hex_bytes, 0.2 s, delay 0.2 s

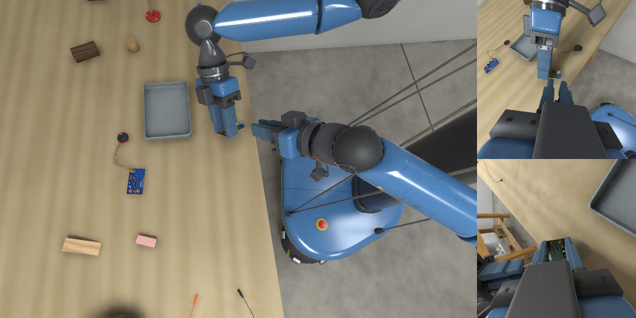R 11 615 280, 21 74 -63, -62 60 50, 34. L 87 568 263, -60 66 45, 76 31 57, 13. Camera 650, 6 95 32, 100 -7 0

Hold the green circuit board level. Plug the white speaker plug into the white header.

7EE82783F5876F0864BE87D97F37AF800800800DB7
